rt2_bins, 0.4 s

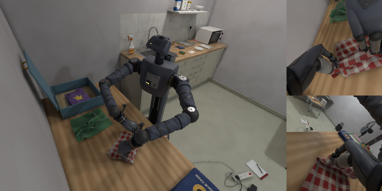R 501 127 892, -6 25 -97, -24 94 26, 0, tips 13 43 124, 21 47 124, 5 54 127, -12 47 122, -27 49 109. L 644 168 892, -5 10 -99, -44 89 11, 0, tips 16 -37 125, 21 -49 125, 8 -50 125, -12 -47 122, -28 -49 109. Base. Camera 984 444 1690, -67 -40 -62, -57 82 9

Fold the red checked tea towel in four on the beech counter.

0 134 106 115 139 132 128 255 128 128 128 128 128 128 128 128 128 128 128 128 128 128 128 135 106 115 135 131 128 255 128 128 128 128 128 128 128 128 128 128 128 128 128 128 128 128 128 128
